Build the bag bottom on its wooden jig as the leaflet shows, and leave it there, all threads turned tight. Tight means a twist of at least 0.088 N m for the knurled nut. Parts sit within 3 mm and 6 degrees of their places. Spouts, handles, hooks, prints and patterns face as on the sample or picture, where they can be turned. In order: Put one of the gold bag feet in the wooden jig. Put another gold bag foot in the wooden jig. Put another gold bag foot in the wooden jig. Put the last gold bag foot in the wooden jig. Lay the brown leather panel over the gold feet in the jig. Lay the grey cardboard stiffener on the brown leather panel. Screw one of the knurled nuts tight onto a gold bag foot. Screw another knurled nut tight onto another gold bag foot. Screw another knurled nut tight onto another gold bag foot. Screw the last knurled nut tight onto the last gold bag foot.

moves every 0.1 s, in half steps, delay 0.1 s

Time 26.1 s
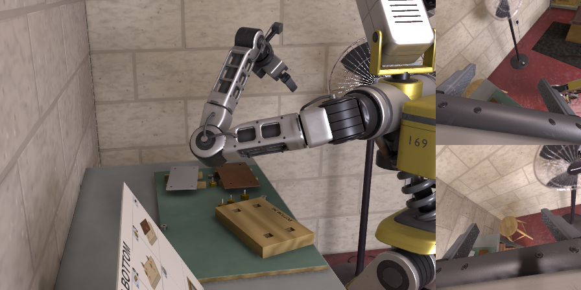C518 R632532642452548573587535534110e715550605 L542566593545556570558541430110e493592518

B498500519
B500500528
B501500536
R498500501 L499500498 B501500544
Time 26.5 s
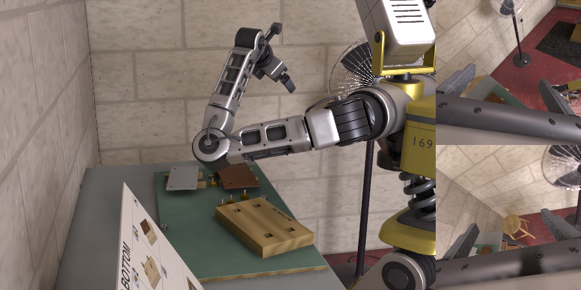C518 R625531642447548570585535540110e711550609 L539565587540556573563541434110e494592511

B500500551
B500500558
R499500498 B500500564
B500500569
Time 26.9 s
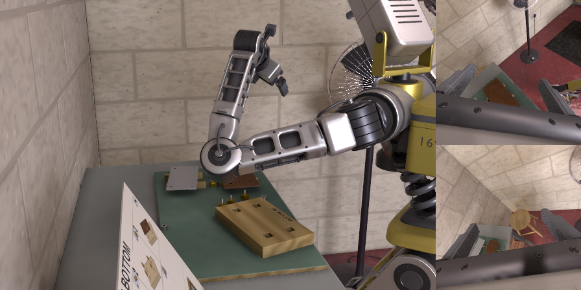C518 R607531643437548560577535553110e698550623 L530565574527556578573541445110e499592493

B500500573
B500500576
B500500579
L499500498 B500500580
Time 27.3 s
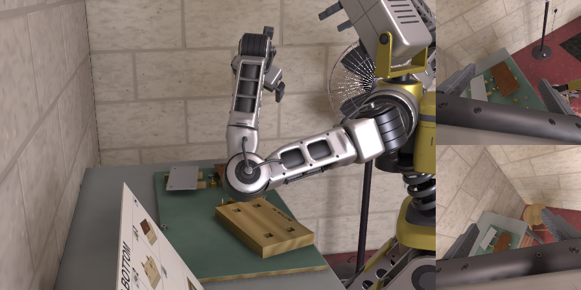C518 R582531638425548545563535569110e675550639 L523565553509556583583541463110e510592468

B500500580
L500500500 B500500580
B500500578
B500500576
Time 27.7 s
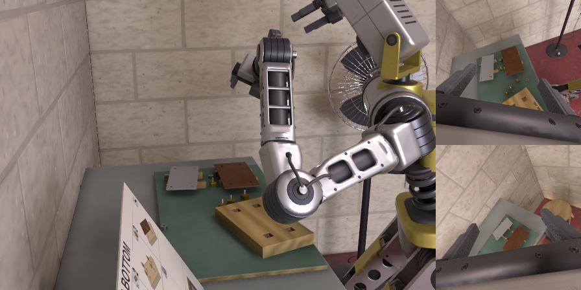C518 R560531628417548527547535581110e647550650 L520565533491556583589541482110e529592444

B500500572
B500500567
B500500561
B500500556
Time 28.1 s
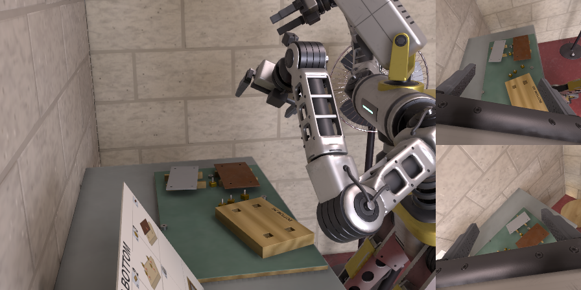C518 R538531611413548506526535590110e620550654 L523565509471556578591541504110e550592427

B500500549
B500500541
B500500533
R501500502 L500500503 B500500525
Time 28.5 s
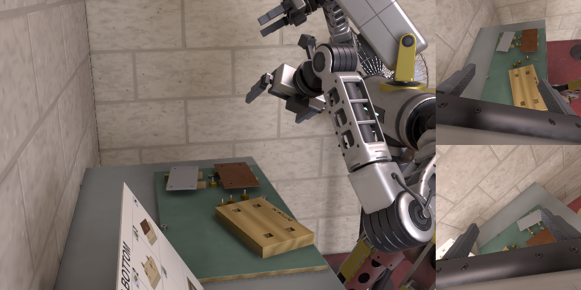C518 R527531599413548494512535593110e601550654 L527565496460556573589541517110e567592418

B500500516
R501500502 B500500507
hold
hold
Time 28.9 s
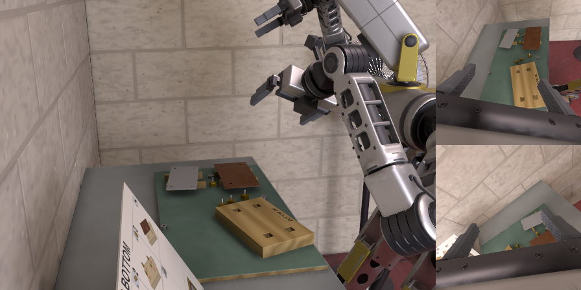C518 R524531596413548490508535593110e594550653 L528565493457556571589541521110e573592416

hold
hold
R492512499502498499500 L504500485
R479528495502496496491 L508500470
R463550489504494495500 L511500453
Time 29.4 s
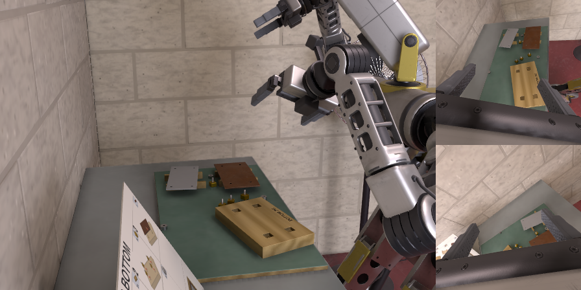C518 R523533596413549489508534594107e594551653 L529565491457556571589542521110e574592415

R450568488505494494492 L514500444
R444578486507492493500 L513502439
R441582485506490491493 L513500439
R441584485508490490500 L515500438
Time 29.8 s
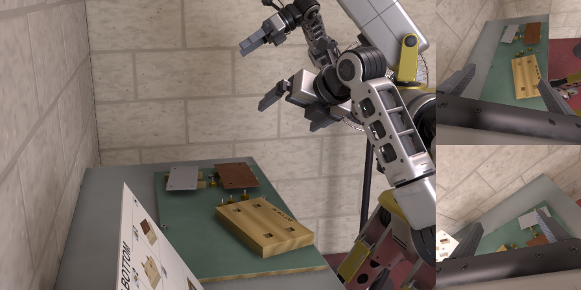C518 R514546593416553487505531595093e585557655 L531565480457556571588542521110e583594410

R441584485509490491492 L516500440
R444584486509490491500e470528499 L516500440
R448586485508488490492e495494496 L515502441
R455590488511486488500e508470497 L513502439
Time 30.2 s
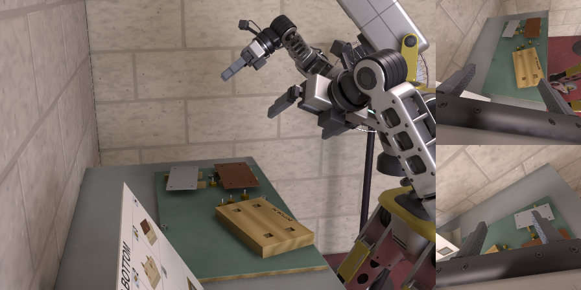C518 R499567590422561483498524597070e575565655 L535565465457556571589542521110e592595406

R461594490512484486491e492486496 L515500441
R468598493515482482500e478502496 L512500450
R477600494515480480492 L507500465
R485596496515478480500 L503500480
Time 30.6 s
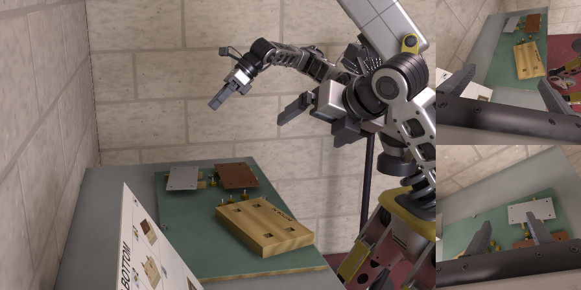C518 R491589588433572480488515598053e573563654 L537565453457556571589541521110e599595404

R492592499516476481492
R497590500518476480500
R501588502517478478492
R503586500517478478500
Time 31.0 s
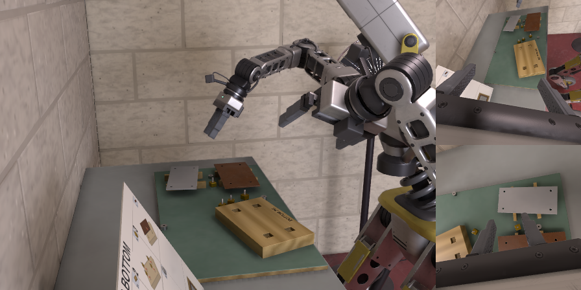C518 R490609588449583480472506596037e568556651 L538565452457556571589541521110e600595404

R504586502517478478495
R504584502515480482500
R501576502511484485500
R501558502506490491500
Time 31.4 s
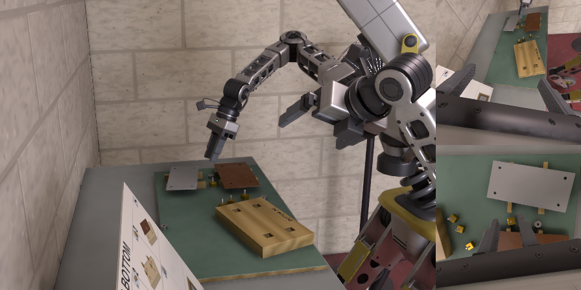C518 R490628588465592483458501591032e558549645 L538565452457556571589541521110e600595404

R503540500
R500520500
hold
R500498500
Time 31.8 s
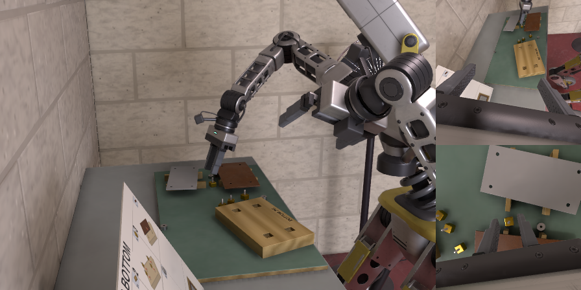C518 R490635588468593484455500589032e553550642 L538565452457556571589541521110e600595404

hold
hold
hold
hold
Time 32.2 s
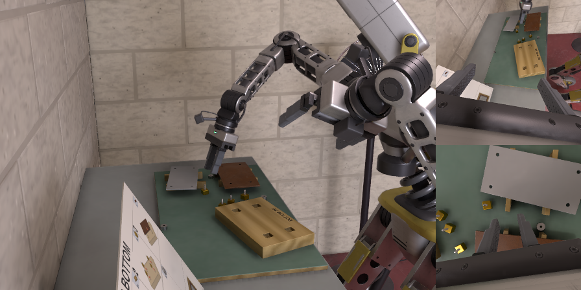C518 R490635588468593484455500589032e553550642 L538565452457556571589541521110e600595404

R499498498500512500500
R498498497500526500500
R497498495500532500500
R497498495500536500500
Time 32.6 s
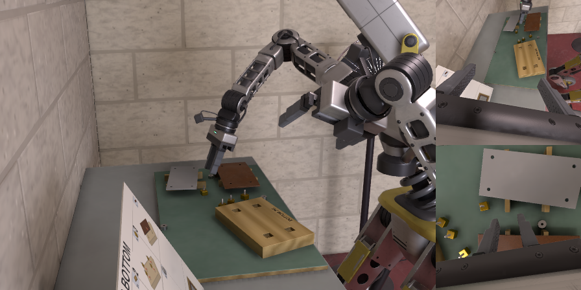C518 R490635588466593488467500594032e552548640 L538565452457556571589541521110e600595404

R497496495500536500500
R498496497502536499500
R498496497500536500500
R498498497500538500500
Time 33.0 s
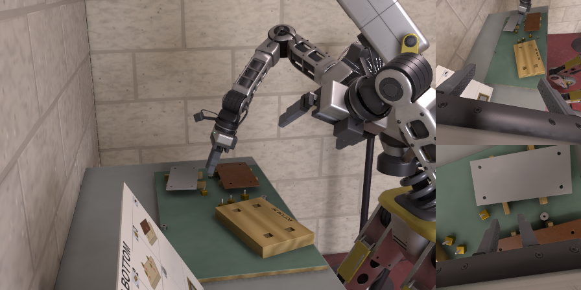C518 R489634587464593498494500600032e548544636 L538565452457556571589541521110e600595404

R497498495500538500500
R497496495500536500500
R498496497500536500500
R499496496500536500500
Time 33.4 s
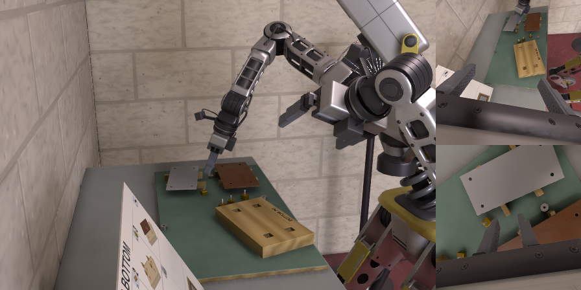C518 R489633586465593508522500598032e544541630 L538565452457556571589541521110e600595404

R499498496500536500500
R499496496500538500500
R499498496500538500500
R499496496500536500500
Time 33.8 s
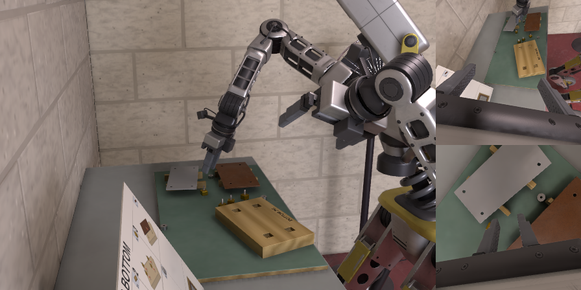C518 R488632585468593517548500587032e540539624 L538565452457556571589541521110e600595404

R499496496500536500500e484512487
R501498494500536500500e483518493
R499498496500536500500
R498496494500536500500
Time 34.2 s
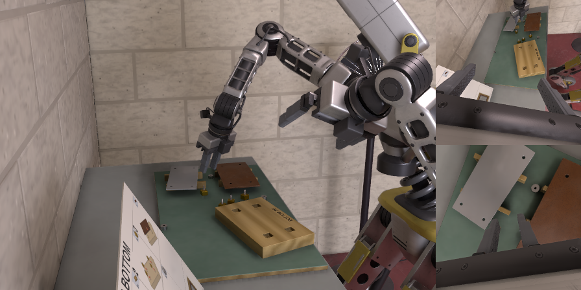C518 R488632584474593525568500573032e536541620 L538565452457556571589541521110e600595404

R501496494500536500500 L502500499
R501498494500536500500e487510485
R501504494500536500500e484524494
R499512496500532500500
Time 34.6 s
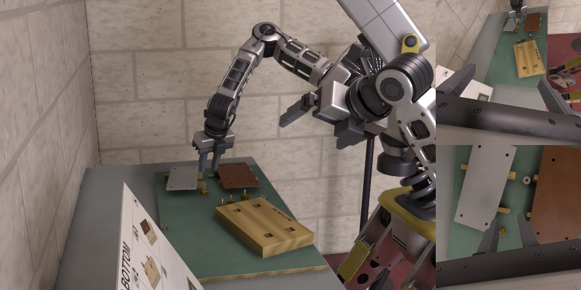C518 R488631582482593532587500548032e533541616 L538565452457556571589541521110e600595404

R500522497500520500500
R500528497500508500500
R500518500
R500506500500500500500
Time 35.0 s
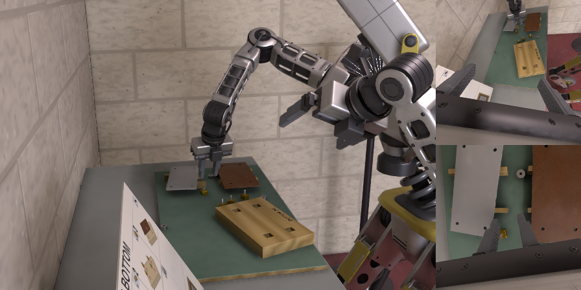C518 R489636582487593534593500536032e530545613 L538565452457556571589541521110e600595404

hold
hold
R500484500
R500470500500496500500
R499472498499484498500
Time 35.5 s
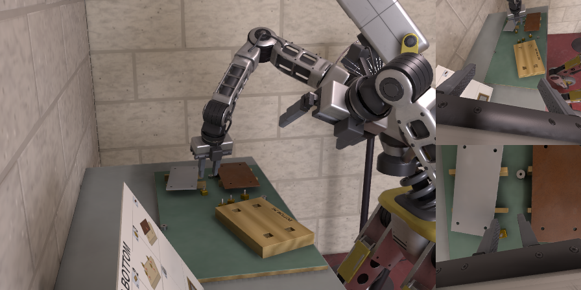C518 R488634582487593534593500537032e530544613 L538565452457556571589541521110e600595404

R497484495498472494500
R495492493498466494500
R497498492498464494500
R498500494498462494500e505510518
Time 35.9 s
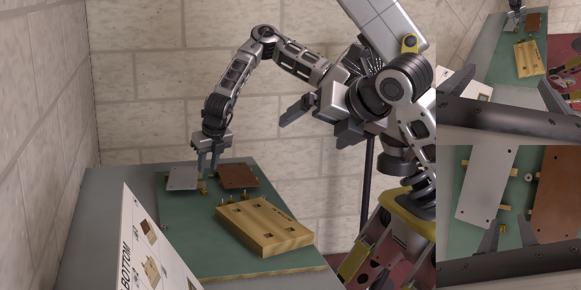C518 R488631581483594529583497556032e532543616 L538565452457556571589541521110e600595404

R498502494497462492500
R498502494497464492500
R497502492498464494500
R498500494498464494500
